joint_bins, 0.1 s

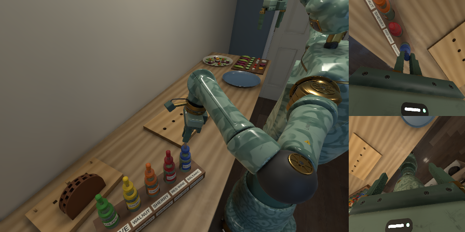R joints 164 57 -115 107 -105 148 -155, 310 -302 461, 0 0 -100, -56 -83 0, 110. L joints 101 90 -84 126 -134 117 31, 360 436 220, 18 12 -98, 59 -81 0, 15. Torso joints 386. Base. Camera 131 814 653, 47 -64 -61, -82 -58 -2

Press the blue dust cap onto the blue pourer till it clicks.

128 128 128 128 128 128 128 255 127 129 127 129 128 126 129 0 128 128 128 128
